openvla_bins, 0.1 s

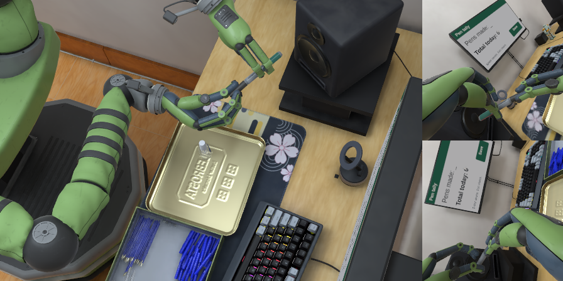R 45 -103 1231, 89 -42 -16, 40 91 -13, 5, tips 15 32 147, 23 52 144, 5 52 144. L 95 -153 1222, 51 54 67, -45 -50 74, 24, tips 16 -22 147, 22 -60 143, 6 -61 143. Camera 1309, -11 -39 -91

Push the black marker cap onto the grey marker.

128 128 128 128 128 128 0 128 128 128 128 128 128 128 128 128 128 128 128 128 128 128 58 128 128 128 128 128 128 128 127 128
